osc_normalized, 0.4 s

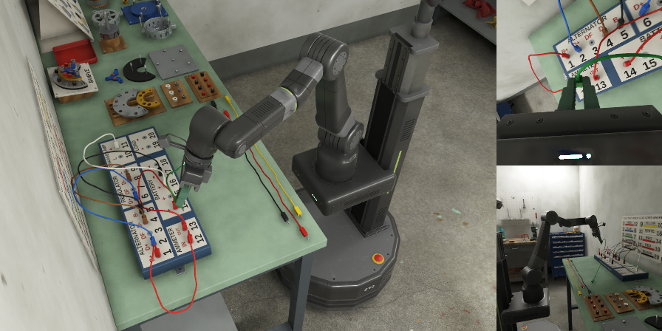R 673 185 183, 46 7 -89, -36 -90 -25, 11. Base. Camera 826 958 1146, -27 -62 -74, -91 42 -1

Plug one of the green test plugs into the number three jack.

[0.394, -0.181, -0.116, -0.391, -0.395, 0.372, 1.00, 0.000, 0.000, 0.000]
